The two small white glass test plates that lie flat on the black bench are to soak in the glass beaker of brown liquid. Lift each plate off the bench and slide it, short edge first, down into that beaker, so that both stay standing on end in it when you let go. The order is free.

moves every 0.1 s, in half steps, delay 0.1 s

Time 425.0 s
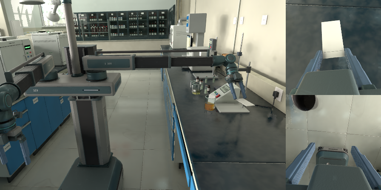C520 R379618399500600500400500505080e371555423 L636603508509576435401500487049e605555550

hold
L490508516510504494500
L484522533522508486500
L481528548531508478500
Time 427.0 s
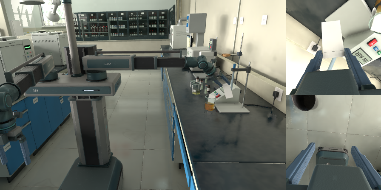C520 R379618399500600500400500505080e371555423 L632596555573565520444542571049e563555547

L444478536546512504500
L437488540543506513500
L434498540536502516500
L443502532526498517500
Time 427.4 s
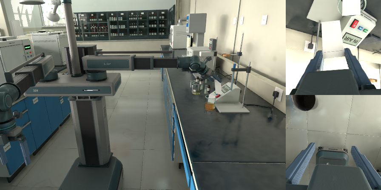C520 R379618399500600500400500505080e371555423 L620593563572560535449512585049e551555545

L456504523516496515500
L477502513508496509500
L491498505
hold
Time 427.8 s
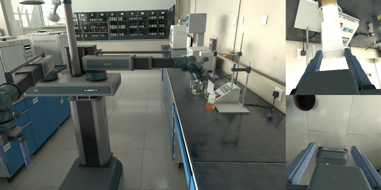C520 R379618399500600500400500505080e371555423 L612594567566561543447498584049e546555545

hold
R497502503 L498500501
R497512503e501514502 L498510501e498514501
R498526501e500530500 L498526501e498530501
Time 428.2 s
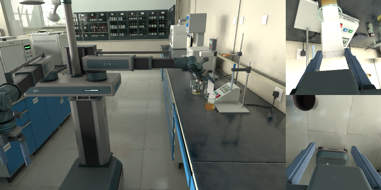C520 R378619400500600500400500505080e371555423 L613595567566562543446498584049e546555544

R498542501e502538499 L498540501e501538502
R498552501e500544500 L497550503e503544503
R498554501e500544500 L497552503e503544503
R498554501e500542500 L498548501e501542502
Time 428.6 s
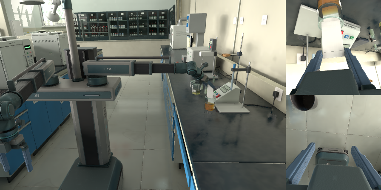C520 R379628399500600500400500505080e371563423 L612604567565563543446498584049e547563545

R498552501e500542500 L498544501e500542500
R498554501e500542500 L497544500e500542500
R498554501e500542500 L497546500e500542500
R498552501e500542500 L498544501e500542500
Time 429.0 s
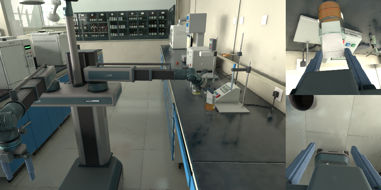C520 R379638399500600500400500505080e371573423 L612614567565563543446498584049e547573545

R498544501e500542500 L498536501e497542500
R498528501e500530500 L497520503e494530500
hold
hold
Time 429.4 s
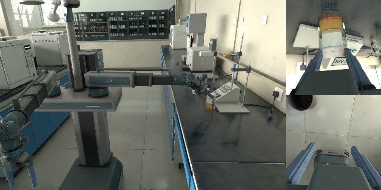C520 R379645399500600500400500505080e371582423 L612621567566561543446498584049e546582545

hold
hold
L498496501500500500523
hold
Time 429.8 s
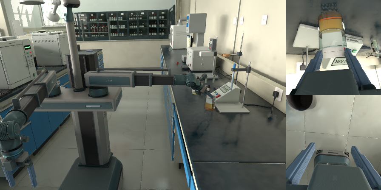C520 R379645399500600500400500505080e371582423 L612621567566562543446498584049e546582545

hold
hold
hold
hold
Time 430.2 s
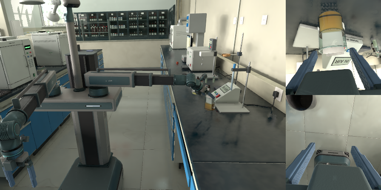C520 R379645399500600500400500505080e371582423 L612621567566562543446498584072e546582544

L497494500
L489484494503500495500
L477470486508502488500
L458464473508502485500
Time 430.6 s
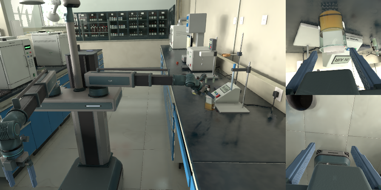C520 R379645400500600500400500505080e371582423 L611619566568559544447498584072e545582544

L443466462508500485500
L436474460506500489500
L434482462505500493500
L447488470
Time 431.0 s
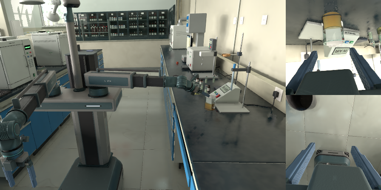C520 R379645399500600500400500505080e371582423 L599614558573550547447498585072e530582536

L464492481502498499500
L482496492
hold
hold
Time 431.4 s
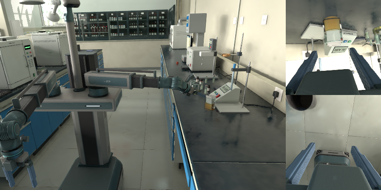C520 R379645399500600500400500505080e372582423 L592613554573548548446498584072e522582532

hold
hold
hold
hold
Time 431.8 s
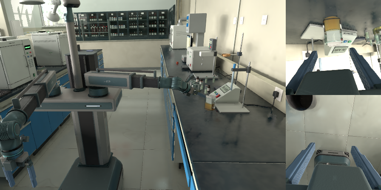C520 R379645399500600500400500505080e372582423 L592613554573548548446498584072e522582532

hold
hold
hold
hold
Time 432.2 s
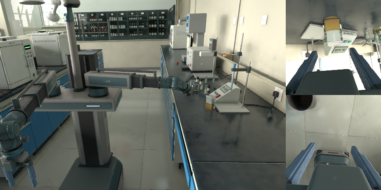C520 R379645399500600500400500505080e372582423 L592613554573548548446498584072e522582532

hold
hold
hold
hold
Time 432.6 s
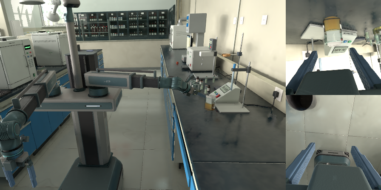C520 R379645399500600500400500505080e372582423 L592613554573548548446498584072e522582532

done
